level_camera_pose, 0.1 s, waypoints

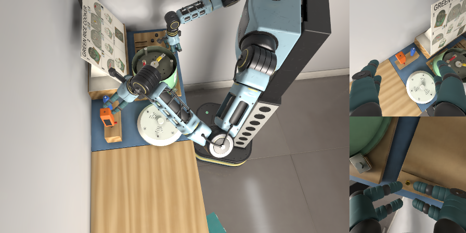R 7 1176 988, 0 100 0, -50 0 87, 17, tips 19 -16 109, 19 17 109, -19 16 109, -19 -17 109. L -180 804 469, -51 82 27, 46 0 89, 112, tips 19 66 131, 19 -66 131, -19 -66 131, -19 66 131. Base. Camera 1971, 2 90 43, 100 -2 0
R502794497500600500450500587017t500500500i500500500m500500500r500500500 L455701367449582527546500589112t500500500i500500500m500500500r500500500 B500500500

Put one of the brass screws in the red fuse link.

R502794497500600500450500587008t500504499i500496500m500496500r500504500 L455701367450582526546500589112
